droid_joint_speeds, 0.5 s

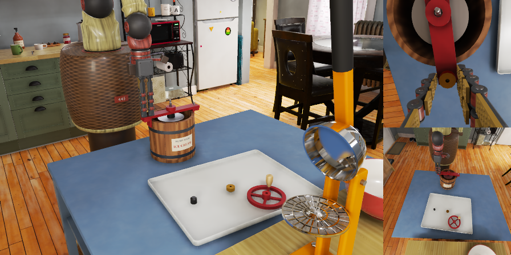R joints 2 15 40 105 0 21 94, 486 -16 1048, 0 0 -100, 99 -10 0, 32. Torso joints 454. Base. Camera 1517 -452 1435, -79 48 -38, 53 85 -3

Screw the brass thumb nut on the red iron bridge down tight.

[0.00, 0.00, 0.00, 0.00, -0.02, 0.00, -1.98, 0.76, 0.000, 0.000, 0.000, 0.000]
